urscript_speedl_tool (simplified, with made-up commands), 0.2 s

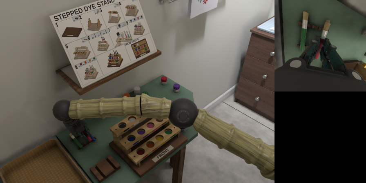R -294 922 827, 17 94 29, 76 -31 56, 13. Base. Camera 976, -3 63 77, 100 4 0

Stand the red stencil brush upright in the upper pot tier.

speedl(in_tool([-0.054, 0.143, -0.061, -0.47, 0.63, 0.44]), a=5)
rq_move(255)
set_base([0.000, 0.000, 0.00])
